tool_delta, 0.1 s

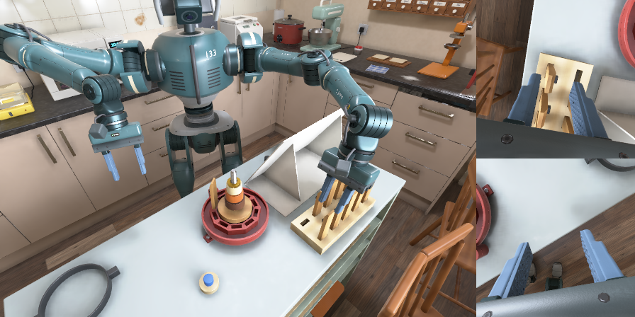R -289 414 467, 11 95 -29, -94 0 -35, 55. L 213 448 386, -19 97 -15, -62 -1 78, 34. Base. Camera 617, -1 63 78, 100 2 0

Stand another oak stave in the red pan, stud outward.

R500500500 L496496502501500501500 B500500500
